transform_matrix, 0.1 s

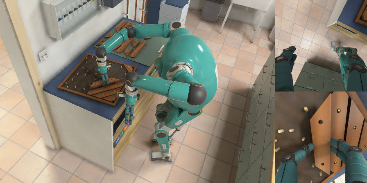R 533 33 52, -5 8 -100, -52 85 9, 38, tips 0 -26 145, 12 29 146, -12 29 146. L 301 415 225, 0 -1 -100, 0 -100 1, 126, tips 0 75 145, 12 -74 147, -12 -74 147. Base. Camera 238 1226 1209, 3 -70 -71, -99 -10 6
right matrix: -0.853 -0.520 -0.048 0.533 -0.522 0.849 0.079 0.033 0.000 0.092 -0.996 0.052; gripper: 0.038; thumb: 0.000 -0.026 0.145; index: 0.012 0.029 0.146; middle: -0.012 0.029 0.146
left matrix: 1.000 -0.001 0.002 0.301 -0.001 -1.000 -0.006 0.415 0.002 0.006 -1.000 0.225; gripper: 0.126; thumb: 0.000 0.075 0.145; index: 0.012 -0.074 0.147; middle: -0.012 -0.074 0.147
base: 0.000 0.000 0.000

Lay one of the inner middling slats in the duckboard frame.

right matrix: -0.854 -0.519 -0.050 0.534 -0.521 0.849 0.084 0.032 -0.001 0.098 -0.995 0.050; gripper: 0.024; thumb: 0.000 -0.007 0.138; index: 0.012 0.014 0.142; middle: -0.012 0.014 0.143
left matrix: 1.000 -0.001 0.001 0.301 -0.001 -1.000 -0.006 0.415 0.001 0.006 -1.000 0.225
